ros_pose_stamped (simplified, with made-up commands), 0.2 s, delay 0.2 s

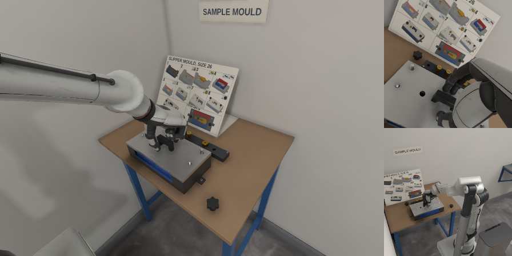R 534 126 98, -3 13 -99, 100 -5 -4, 52, tips 21 34 176, 34 104 178, 9 110 178, -14 57 88, -30 55 81. Base. Camera 226 -292 525, 60 54 -59, 64 -77 -6
pose: {position: {x: 0.5336, y: 0.1261, z: 0.0978}, orientation: {x: -0.724, y: -0.687, z: -0.032, w: 0.056}}
gripper: {position: 0.0516}
thumb: {thumb_x: 0.0213, thumb_y: 0.0341, thumb_z: 0.1761}
index: {index_x: 0.0338, index_y: 0.1039, index_z: 0.1776}
middle: {middle_x: 0.0087, middle_y: 0.1102, middle_z: 0.1776}
ring: {ring_x: -0.0142, ring_y: 0.0571, ring_z: 0.0883}
little: {little_x: -0.0303, little_y: 0.0546, little_z: 0.0806}
base: {forward: 0.0000, left: 0.0000, turn_left: 0.000}

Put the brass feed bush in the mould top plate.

pose: {position: {x: 0.5402, y: 0.1225, z: 0.1389}, orientation: {x: -0.718, y: -0.693, z: -0.031, w: 0.057}}
gripper: {position: 0.0454}
thumb: {thumb_x: 0.0215, thumb_y: 0.0344, thumb_z: 0.1761}
index: {index_x: 0.0340, index_y: 0.1007, index_z: 0.1774}
middle: {middle_x: 0.0087, middle_y: 0.1008, middle_z: 0.1780}
ring: {ring_x: -0.0141, ring_y: 0.0571, ring_z: 0.0926}
little: {little_x: -0.0294, little_y: 0.0553, little_z: 0.0840}
